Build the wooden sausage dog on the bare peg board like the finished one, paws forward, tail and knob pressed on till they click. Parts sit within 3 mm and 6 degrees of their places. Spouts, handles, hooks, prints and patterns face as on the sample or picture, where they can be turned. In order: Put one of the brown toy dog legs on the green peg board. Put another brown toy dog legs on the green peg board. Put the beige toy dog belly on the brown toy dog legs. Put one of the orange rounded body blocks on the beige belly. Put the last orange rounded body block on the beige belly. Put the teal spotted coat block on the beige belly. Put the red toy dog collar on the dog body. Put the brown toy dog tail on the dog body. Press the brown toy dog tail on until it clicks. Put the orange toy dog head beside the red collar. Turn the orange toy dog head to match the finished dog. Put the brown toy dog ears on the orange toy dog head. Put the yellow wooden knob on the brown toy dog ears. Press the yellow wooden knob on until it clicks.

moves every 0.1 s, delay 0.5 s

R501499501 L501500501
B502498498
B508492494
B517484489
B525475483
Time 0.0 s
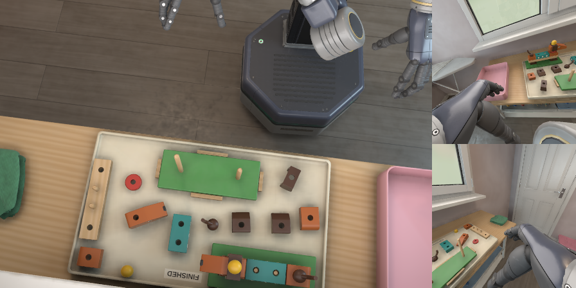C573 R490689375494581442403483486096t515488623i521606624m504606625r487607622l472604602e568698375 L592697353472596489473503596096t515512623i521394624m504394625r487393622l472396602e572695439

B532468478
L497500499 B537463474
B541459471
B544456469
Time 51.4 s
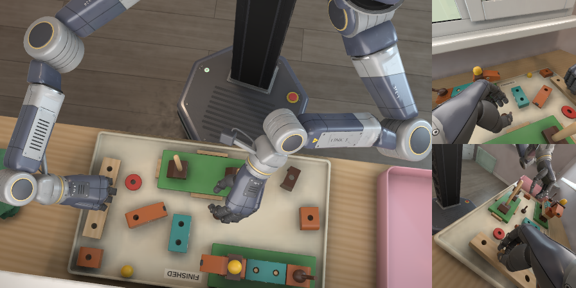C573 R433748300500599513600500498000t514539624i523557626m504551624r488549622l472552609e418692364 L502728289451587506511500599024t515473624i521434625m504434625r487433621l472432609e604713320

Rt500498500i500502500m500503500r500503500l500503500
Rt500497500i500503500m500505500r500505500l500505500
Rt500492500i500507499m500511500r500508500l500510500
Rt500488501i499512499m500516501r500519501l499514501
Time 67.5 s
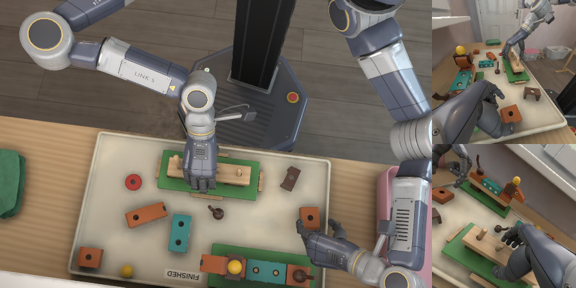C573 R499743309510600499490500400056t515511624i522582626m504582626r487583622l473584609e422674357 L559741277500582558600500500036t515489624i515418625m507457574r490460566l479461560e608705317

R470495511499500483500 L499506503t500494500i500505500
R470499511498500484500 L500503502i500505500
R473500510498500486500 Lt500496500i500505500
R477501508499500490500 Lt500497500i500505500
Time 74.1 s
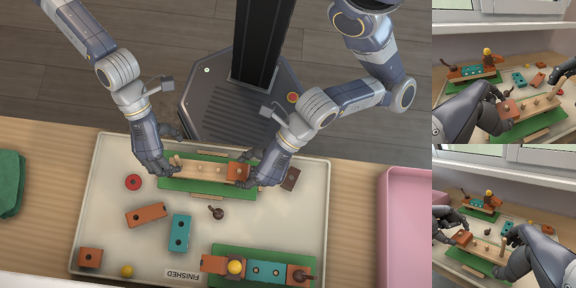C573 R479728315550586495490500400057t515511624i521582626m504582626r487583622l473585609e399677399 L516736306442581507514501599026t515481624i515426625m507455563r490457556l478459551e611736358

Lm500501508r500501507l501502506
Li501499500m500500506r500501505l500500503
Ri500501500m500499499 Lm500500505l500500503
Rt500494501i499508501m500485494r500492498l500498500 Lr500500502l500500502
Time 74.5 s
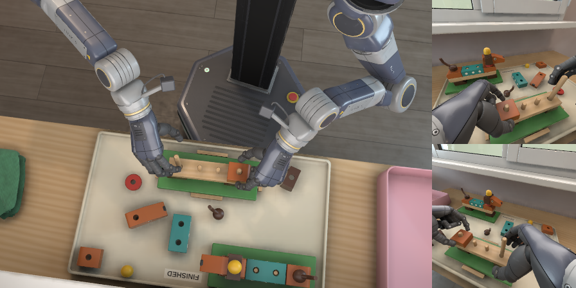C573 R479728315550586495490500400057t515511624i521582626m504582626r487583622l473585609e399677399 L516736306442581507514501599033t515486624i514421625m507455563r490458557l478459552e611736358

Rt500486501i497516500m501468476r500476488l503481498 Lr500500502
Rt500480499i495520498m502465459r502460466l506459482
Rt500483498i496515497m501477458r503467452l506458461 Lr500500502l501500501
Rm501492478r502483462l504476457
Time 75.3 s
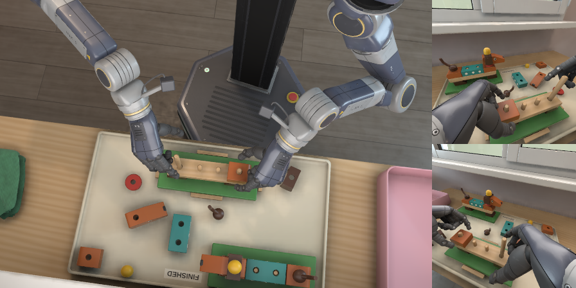C573 R479728315550586495490500400067t515492624i516603625m505545586r489543589l478544591e399677399 L516736306442581507513501599037t515489624i515418625m507457574r490459565l478460558e611736358

R488499489t500516501i500483501 L508489500
R480500481500500501500t500513500i500483501 L512483498l500501501
R473500474t500506500i499486500 L515480496
R469500470i500493500 L513485492
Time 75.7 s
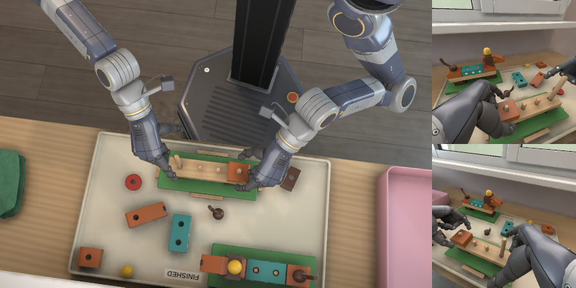C573 R479728315550586495490500400071t515488623i516605624m506543575r490540569l479538562e399677399 L516736306442581507513501599037t515489624i515418625m507457574r490459566l479460559e611736358

R466500468499501501500t500501498i500496500e502504491 L507494488501500500500
R466500467t500499500i500497501e503507488 L503500489
R466500467500501501500t500506500i500492500m500500499r500501499l500500499e504512486
R466501467t500504500i499500500m500500501r500501500l501500500e505512484
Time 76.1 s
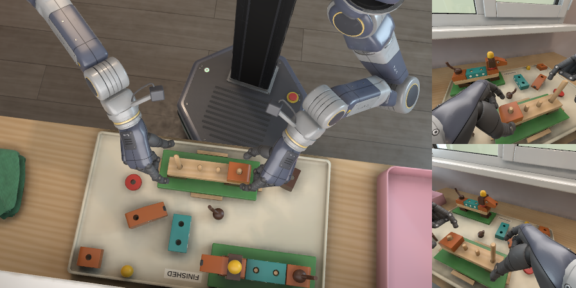C573 R471729307550587496490500400045t515505626i515586625m506544574r490540566l479539559e400676398 L521730305442581507513501599037t515489624i515418625m507457574r490459566l479461560e613734355

R466501468i500502500m500500501l500500501e507512480
R466503468t499500500i500503500r500500501l500500501e508511479
R466506468500501501500t500503500i500501500
R466508468499501502500
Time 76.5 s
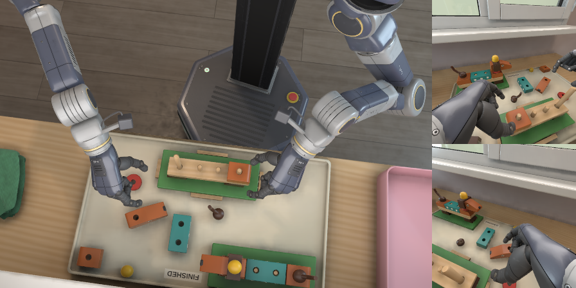C573 R456729292549587495489500401042t515505625i515580626m506544574r490540566l479539559e401679393 L523728301442581508513500599037t515489624i515418625m507457574r490459566l479461560e614732353

R467511468i500501500
R468515470500501501500t500501500
R470518472500501501500
R475517476
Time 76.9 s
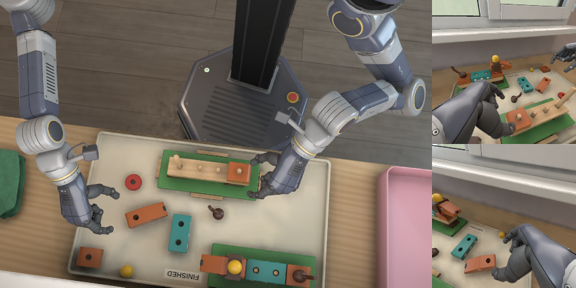C573 R440731278549587495489501401039t515509624i515581625m506544575r490540566l478539560e404684384 L522729301442581508513500599037t515489624i515418625m507457574r490459566l479461560e614732353

R481515483
R488509490
R495503497500501501500
L500499501
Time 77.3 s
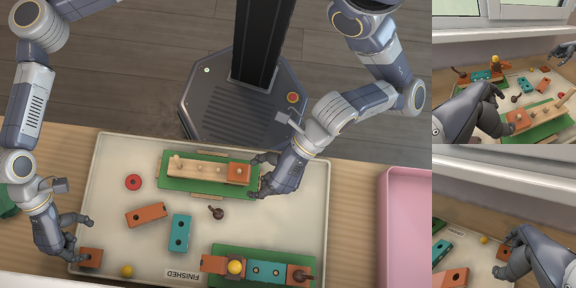C573 R426737264548588495489500401037t515511624i515582625m506544575r490540566l478539560e412690370 L522728301442581508513500599037t515489624i515418625m507457574r490459566l479461560e614732353

hold
hold
hold
hold
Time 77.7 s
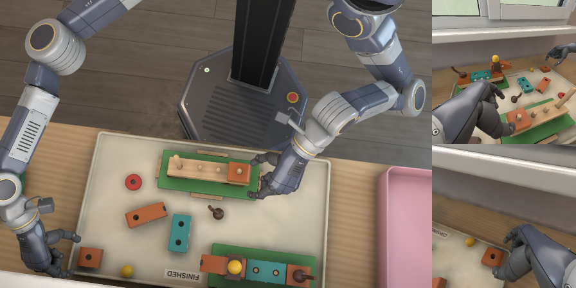C573 R421742259547588495488500401037t515511624i515582625m506544575r490540566l478539560e419691362 L523729301442581508513500599037t515489624i515418625m507457574r490459566l479461560e614732353

R501499501
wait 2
R505506501
R509513501
R511517501e503506500
R509517500499501501500
R508514500
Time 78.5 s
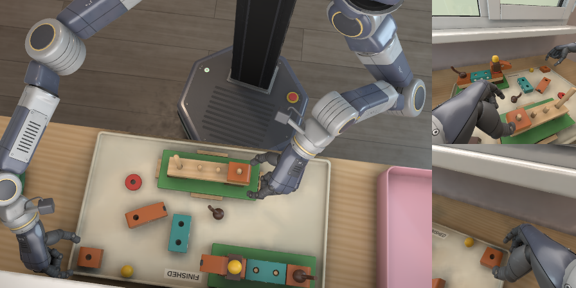C573 R420742259547588494488500401037t515511624i515582625m506544575r490540566l478539560e419691362 L522728301442581508513500599037t515489624i515418625m507457574r490459566l479461560e614732352

R506510501500500500500t500504500i500496500
R504505501i500495500
Rt500504500i500495500
Rt500504500i500495500
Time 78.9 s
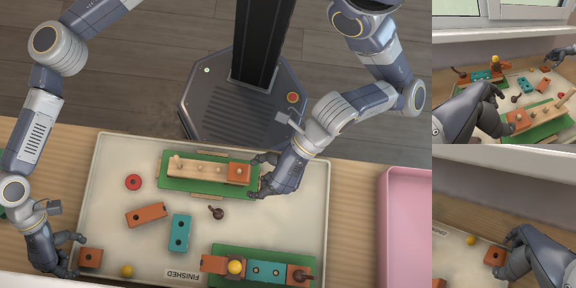C573 R424748259547588494488500401037t515511624i515582625m506544575r490540566l478539560e419694363 L522728301442581508513500599037t515489624i515418625m507457574r490459566l479461560e614732353

Rt500504500i500495500
Rt500504500i500495500
Rt500504500i500495500
Ri500496499m500500499
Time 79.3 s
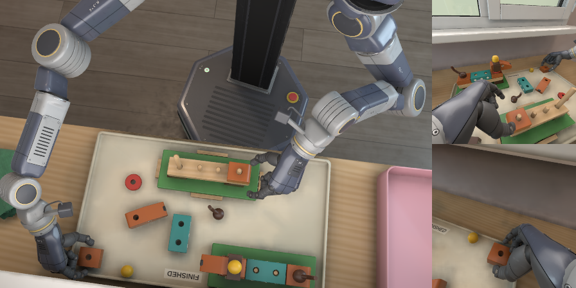C573 R426752258546588494487500401032t515514624i515578625m506544575r490540566l478539560e420696363 L522728301442581508513500599037t515489624i515418625m507457574r490459566l479461560e614732353

R501498502t500512498i501488498m500500497r500500498l501500498
R502487503t501520496i502481495r500500497l501500497
R503474504t502522495i503479495m500500497
R509462509t502523494i503478494m500500497r500500497l501500497
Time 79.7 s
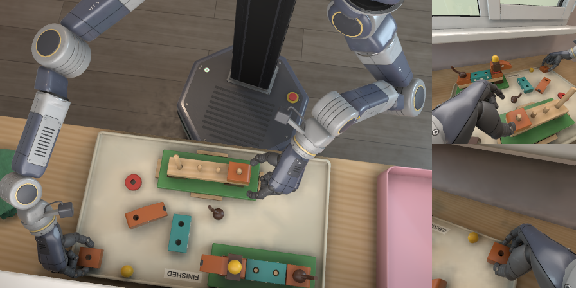C573 R426752258546588494487500401026t515518625i515574626m506543575r490540566l478539560e420696363 L522728301442581508513500599037t515489624i515418625m507457574r490459566l479461560e614732353

R516457516m500500497r500500497e479478519
R520455521t502522495m500500497l500500498e478473524
R523456524m500500497r500500497l500500498
R527460527
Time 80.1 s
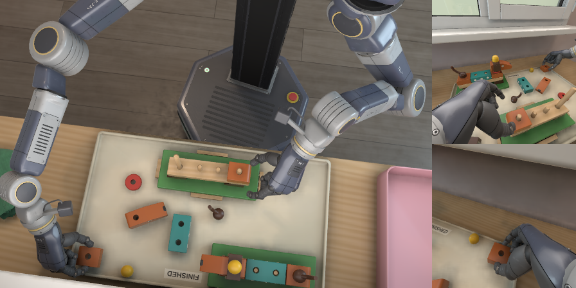C573 R427747259546588494487500401024t515519624i515572625m506544572r490540564l479539557e418693365 L522728301442581508513500599037t515489624i515418625m507457574r490459566l479461560e614732353

R530466530m500500497r500501497l500501498
R533472534e488476523
R536477536m500500497r500501498l500501498e491473522
R537483538
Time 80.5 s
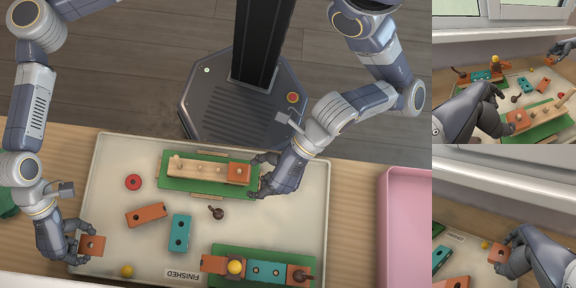C573 R435728267546589493487499401023t515520624i516573625m506544568r490540561l479539555e408683375 L522728301442581508513500599037t515489624i515418625m507457574r490459566l479461560e614732352

R538487538
R539490538m500501499r499501499l500501499
R539493539
R538496538e498493510
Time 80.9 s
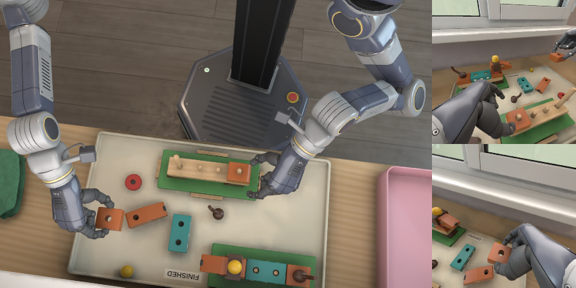C573 R449715281546589493487499401023t515520624i516573625m506544565r490541558l479540553e403671385 L522728301442581508513500599037t515489624i515418625m507457574r490459566l479461560e614732352

R536499536t503522495r500502499e498497507
R529502530
R522503522
R512502512
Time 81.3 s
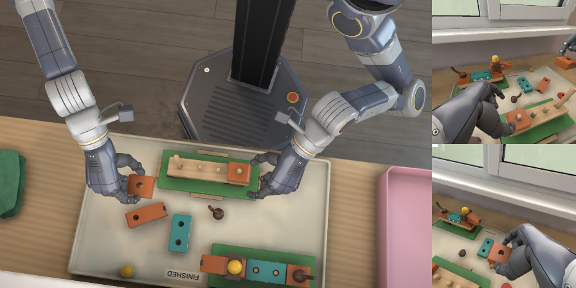C573 R465711298546589493487499401024t515520624i516573625m506544563r490542557l478541551e401663393 L522728301442581508513500599037t515489624i515418625m507457574r490459566l479461560e614732352

hold
hold
hold
R501499501
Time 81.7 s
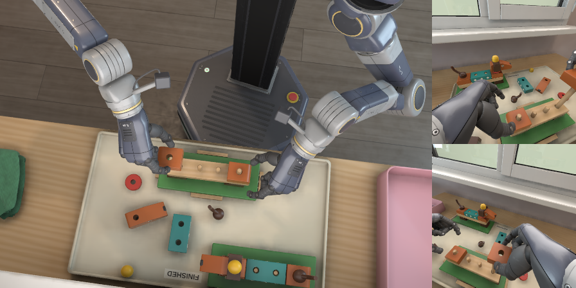C573 R478711311546588493487499401024t516519624i516573625m506545563r490543556l478542551e401662395 L522728301442581508513500599037t515489624i515418625m507457574r490459566l479461560e614732352

hold
R500499500500501500500
R499500500501501501500
R499503500
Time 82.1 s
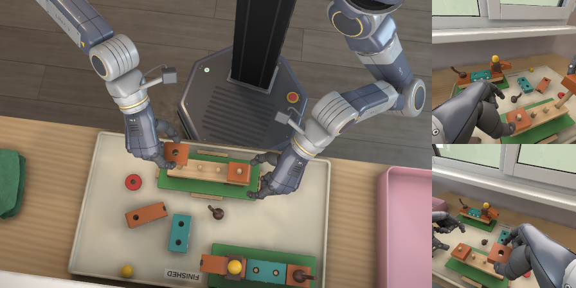C573 R479711311546588494487500401024t516519624i516573625m506545563r490543556l478542551e401662395 L522728301442581508513500599037t515489624i515418625m507457574r490459566l479461560e614732352

R500505501
R500505501
R500505501
R500505501
R501503501e500499499
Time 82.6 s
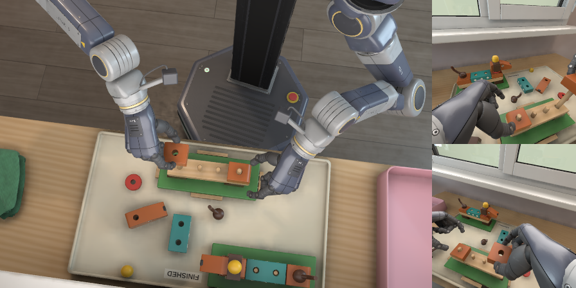C573 R479712311545589494486501401024t516519624i516573625m506545563r490543556l478542551e401661394 L522728301442581508513500599037t515489624i515418625m507457574r490459566l479461560e614732352

hold
hold
R500510501
R500521501
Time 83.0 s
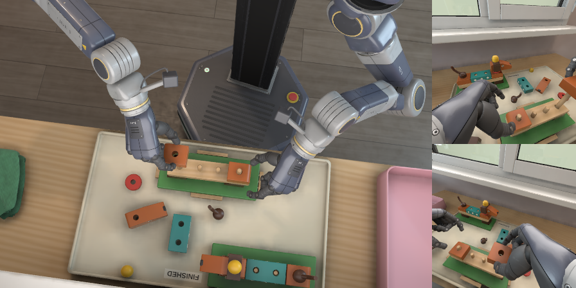C573 R479715311546589494486501401024t516519624i516573625m506545563r490543556l478542551e401663394 L522728301442581508513500599037t515489624i515418625m507457574r490459566l479461560e614732352

R500528501
R500532501e499519496
R500530501 Le502498498
R500525501
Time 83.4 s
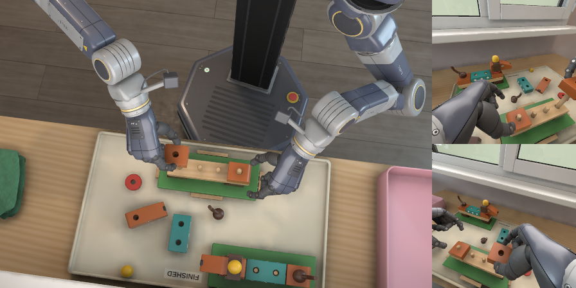C573 R479717311545589494486501401024t516519624i516573625m506545563r490543556l478542551e401663394 L523728301442581508513500599037t515489624i515418625m507457574r490459566l479461560e614732353

R500518501
R500512501t501517496i502483496
R500507501t500506499i500494499
R500503501t500499500i500501500
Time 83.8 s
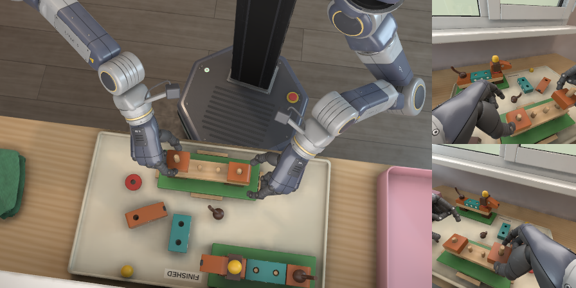C573 R479730311546589494487501401024t516519624i516573625m506545563r490543556l478542551e401672393 L522728301442581508513500599037t515489624i515418625m507457574r490459566l479461560e615731353

Rt500498500i500502500
Rt500497500i500503500
Rt500496500i500504500
Rt500494500i500507500m500499505r500498504l501498502
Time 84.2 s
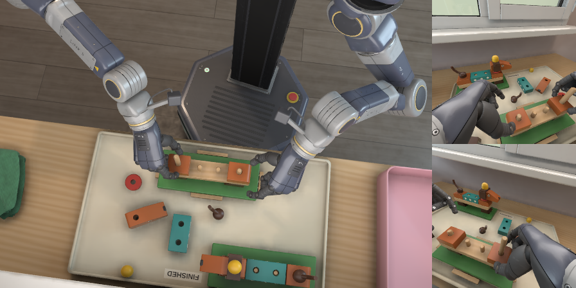C573 R479736311546589494486501401025t516519624i516573625m506545563r490543556l478542551e401677393 L522728301442581508513500599037t515489624i515418625m507457574r490459566l479461560e615731352

Rm500498507r500499503l501498506
Rm500498508r500498507l500499504
Rm500500506r500499504l500499503
R497492501m500501504r500500504l500500502 L500491500
R492482502m500501503r500500502 L500479499
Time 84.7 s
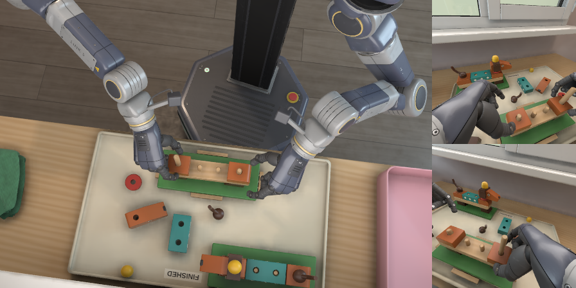C573 R479736311546589494486501401031t516515624i515577625m506545563r490543556l478542551e401678393 L522728301442581508513500599037t515489624i515418625m507457574r490459566l479461560e615732352

R488478515499500499500r500500502l500500502 L497469497500497499500
R486481531499500498500t499501500r500500502e495478539 L493461493500492499500
R488488542499500498500r500500502l501500502e495482550 L489460489500487499500
R491497547500500497500r500499501e499491554 L487464485499483498500
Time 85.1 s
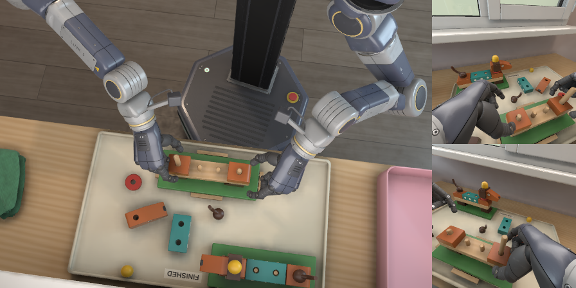C573 R479736311546589494486501401036t515511624i515582625m506543572r490541562l478539556e401677393 L522728301442581508513500599037t515489624i515418625m507457574r490459566l479461560e615731351

R495502542r500499501e501496549 L484468482499481498500
R497503533500500498500e504497539 L482471479500481499500
R499502520 L479476478500481499500
L476479478500482499500e461460470
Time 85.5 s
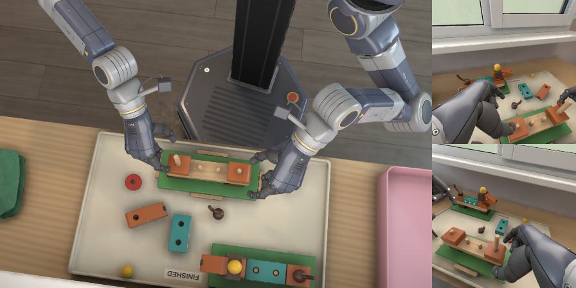C573 R473728320547588493486500401037t515511624i515582625m506543574r490541565l478539558e399668409 L520714298442582503505499600037t515489624i515418625m507457574r490459566l479461560e611720330

R501500502 L473483478501482499500e464454475
L470488479501481498500e461454481
L468496482500481498500e461457487
L467504484500482499500e461464493
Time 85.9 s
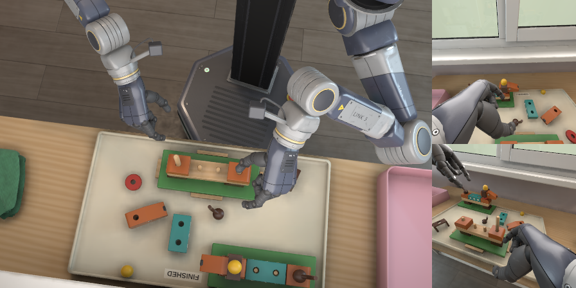C573 R471728336550586492486500401036t515511624i515582625m506543574r490540566l479539559e400667426 L513700289446583487477500597037t515489624i515418625m507457574r490459566l479461560e594703310

L472516489500482499500e462475498
R501499500 L478527494500481499500e462493502
L483534498501481499500
L486537501501482500500
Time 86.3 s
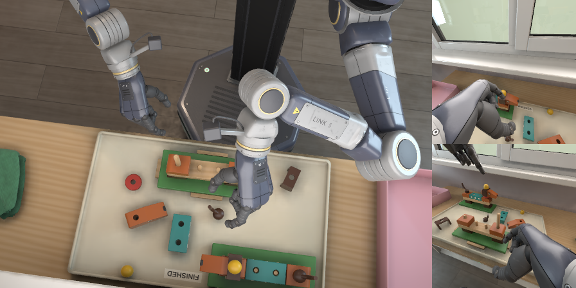C573 R471728337550586493486500401036t515512624i515582625m506543574r490540566l479539559e400667427 L500694278454585474451500587037t515489624i515418625m507457574r490459566l479461560e577683302

L489538503501482500500e468517509
L491539504501481499500e470510510
L492538505501481499500e468510512
L492538506502482500500e470511513
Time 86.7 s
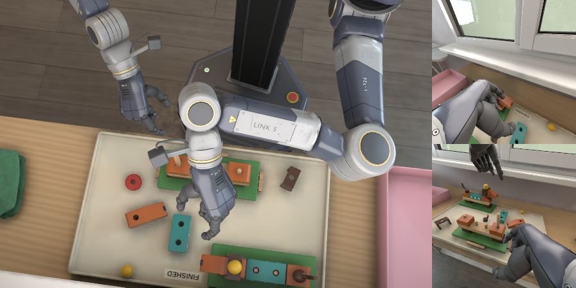C573 R471728337550586493486500401036t515512624i515582625m506543574r490540566l479539559e400667426 L489703273464586462428501569037t515489624i515418625m507457574r490459566l479461560e559679303

L493538506502483500500
L494537506502483500500
L496532505501485500500
L498527504501489500500
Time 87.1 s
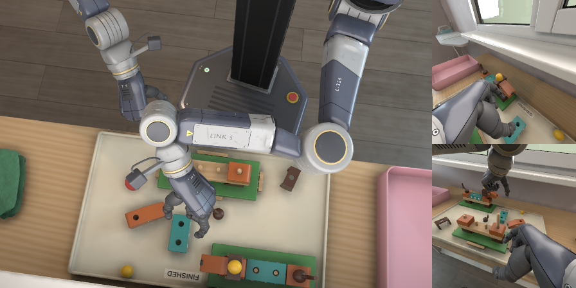C573 R471728337550586493486500401036t515512624i515582625m506543574r490540566l479539559e400667426 L484720274477587455411501546037t515489624i515418625m507457574r490459566l479461560e545685307

L499517503501494500500
hold
L501500501
hold
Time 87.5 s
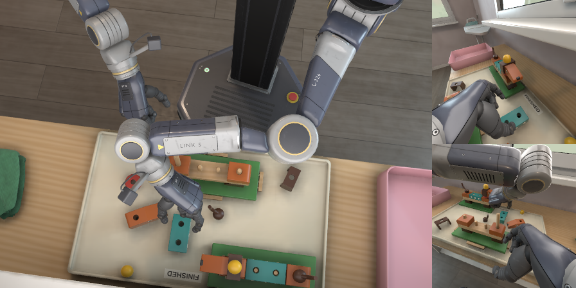C573 R471728337550586493486500401036t515512624i515582625m506543574r490540566l479539559e400667426 L481737277490588454402500521037t515489624i515418625m507457574r490459566l479461560e534692314

hold
hold
L501506497
L500513493
